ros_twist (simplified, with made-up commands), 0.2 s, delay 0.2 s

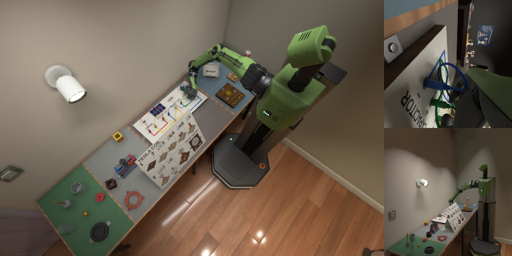R 144 -555 53, 84 -9 -53, 11 99 0, 12, tips 18 28 107, 17 67 107, 6 43 73, -10 41 64. Base. Camera 710 52 1238, -31 -30 -90, -71 71 1

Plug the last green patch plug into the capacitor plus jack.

twist: {linear: {x: -0.071, y: 0.010, z: 0.043}, angular: {x: 0.10, y: -0.04, z: 0.14}}
gripper: {position: 0.016}
thumb: {thumb_x: 0.000, thumb_y: 0.000, thumb_z: 0.000}
index: {index_x: 0.000, index_y: 0.000, index_z: 0.000}
middle: {middle_x: 0.000, middle_y: 0.000, middle_z: 0.000}
ring: {ring_x: 0.000, ring_y: 0.000, ring_z: 0.000}
cmd_vel: {linear: {x: 0.000, y: 0.000}, angular: {z: 0.00}}
